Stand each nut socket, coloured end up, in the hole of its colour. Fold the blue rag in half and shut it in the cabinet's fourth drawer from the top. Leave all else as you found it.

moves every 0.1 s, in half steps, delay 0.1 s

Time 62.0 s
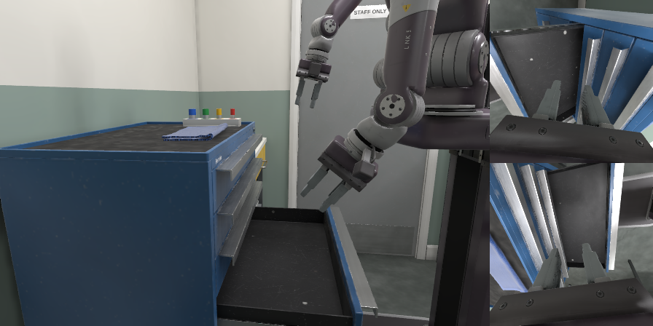C513 R544510494476597497597524490036e609410508 L532554400451581531422443527036e576442390

R428506513 L436438555479484494500e496440583
R408508514e453504496 L435440554482482495500e495450569
R400510517502500501500e461516498 L433442554488482496500e492460556
R402510518 L436446557494482495500
R402506516503500499500 L436446560496484494500
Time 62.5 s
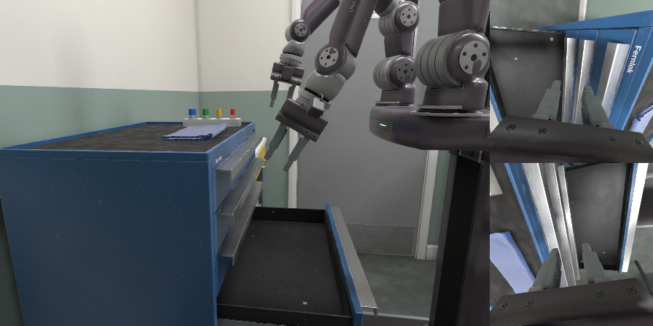C513 R522512498476597497597524490036e594416507 L515538415453588507415453523036e575427413

R407506516 L439452559499488493500
R424506513 L449464548501492494500
R444504510e448504501 L461474537502494496500e473484513
R458502508501500503500 L472480529502494496500
R463500506 L477478529503496495500
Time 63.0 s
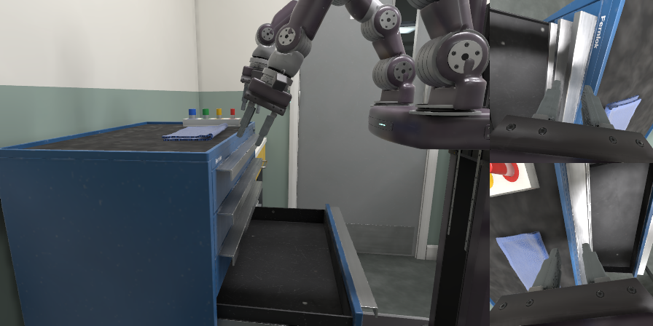C513 R501513502477597498597523490036e575423507 L501528427459591501410459515036e566419422

R449502508 L468478538502496492500
R424504513502498501500 L449470553503494486500
R417508514 L434468561504494479500
R431508512 L427470562505496476500
R455502509 L433474549504498475500
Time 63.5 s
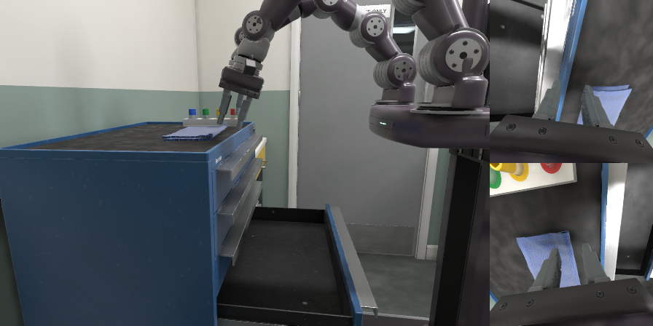C513 R484515505477597499597523492036e562432508 L487522440472596501405472510036e560422427

R483498503 L447482529503500477500
R498496499 L465492512502500483500
L486496502
hold
L503498499500500500500
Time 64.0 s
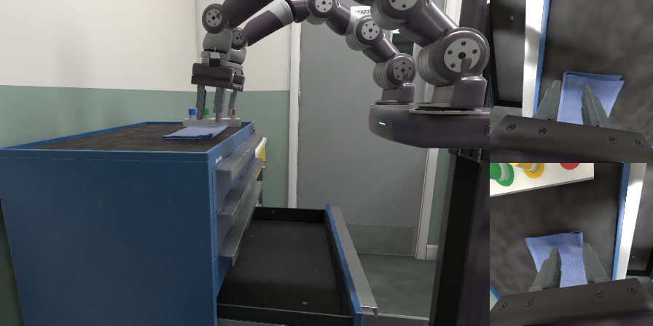C513 R480515505476597499597523492036e558436508 L476519446487599503401487509036e547433431

hold
hold
R503508499500500500497 L503508499500500500497
R508530497501500498500 L506526501498500499500
R511546496502502496500 L508542502499500497500
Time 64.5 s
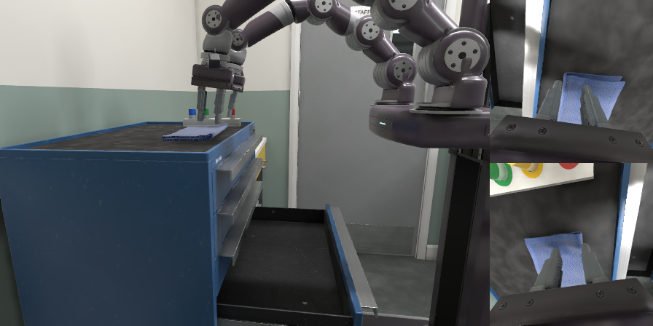C513 R480517505477597499597523492033e558436508 L477521446487599503401487509033e546434431

R508550497502502496500 L507546504499500497500
R507540499 L505538503499500497500
R505522498 L504520502
R504508500500500500500 L503506499
L503502499
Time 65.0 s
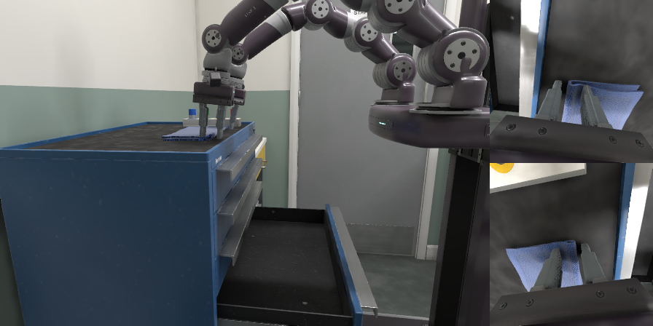C513 R481527505479598500597521491033e555441507 L478530447490599502401490509033e543438432

L500504500
L500504500
R502506501498500499493 L500504500500500500492
R498506499 L497502501
R493502501500500500491 L495502502500500500490
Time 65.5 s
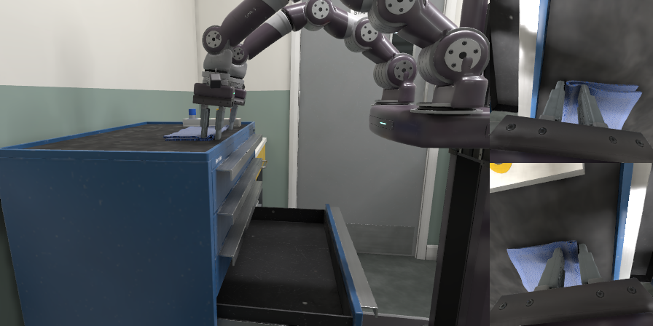C513 R481527505479598500597520491026e555441508 L477531447489599502401489509025e543439432

R490504502 L491504500500500500490
R491502500499500502491 L494504499501500498493
R493502501 L496502500
R495506502 L493504501500500500495
R493506501 L493504501
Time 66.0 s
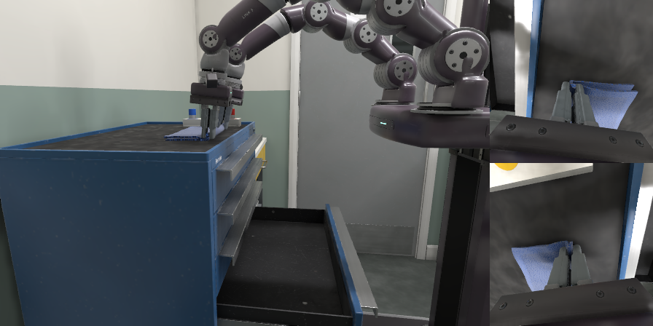C513 R479527505479598499597521491009e554443508 L475530447489599502401489509006e542440432

R495504502 L496504500
hold
hold
R502506501
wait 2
R507480499500500500500 L505478498501502503500
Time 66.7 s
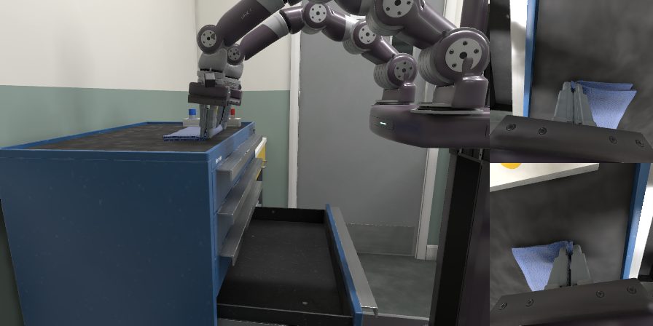C513 R478527505478598499597522491009e553444508 L474530447489599502401489509005e541441432

R514450498499502502500 L512450499501502507500
R521418497499504506500 L519418498502502514500
R530398497498504508500 L524398496503504517500
R535392497498504508500 L531392496503506517500
R538400495499504506500 L536400496503506517500
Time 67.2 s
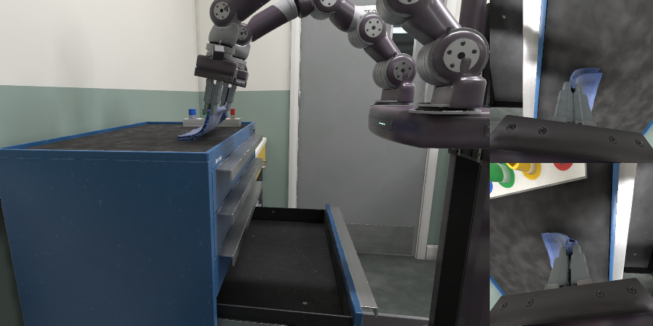C513 R483509504474596499596526488008e561433508 L478512446478598505403478511005e551429430

R558422491498502504500 L555422492501504512500
R581444489 L580448489500502504500
R600470488497500496500 L598474487
R608494485 L606498484500500496500
R604522485498500495500 L601526486
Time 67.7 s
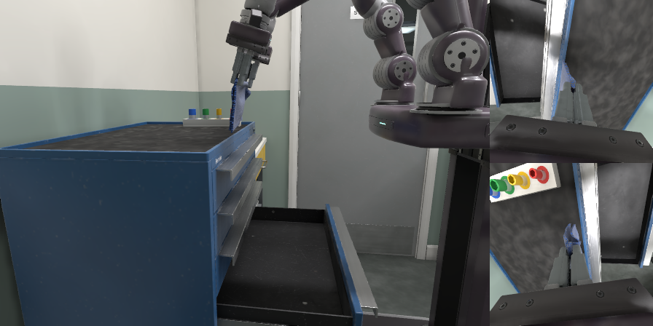C513 R503494501471596498595528486008e581417508 L497497444471595506405470514005e573413425

R591546488 L589552489500500496500
R564572492 L560576492
R538592496 L532594494
R516604499 L510604498
R504606500 L500606500
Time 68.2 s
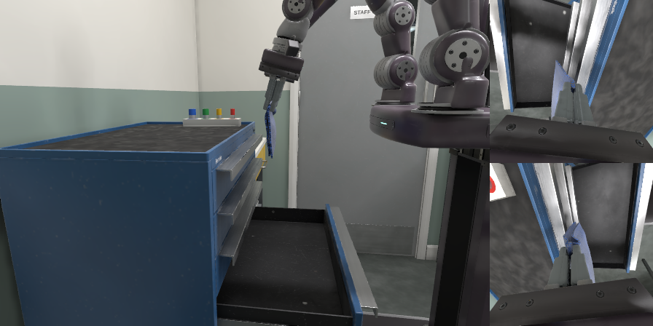C513 R520512499473596497596526486008e590414507 L514515441474596506405473513005e580411424

R501606503 L497604501501502503500
R501604503499500502500 L498602499
R502596501 L498596499
R502588501 L498588499
R502588501501500503500 L496588500500500504500
